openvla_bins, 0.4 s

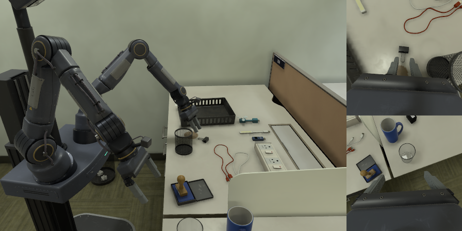R -72 221 834, 50 82 26, -28 44 -85, 110. L 133 73 1460, 48 87 13, -52 39 -76, 30. Camera 796, -3 -89 -45

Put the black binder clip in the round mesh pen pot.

128 128 128 128 128 128 255 135 148 136 128 130 129 69
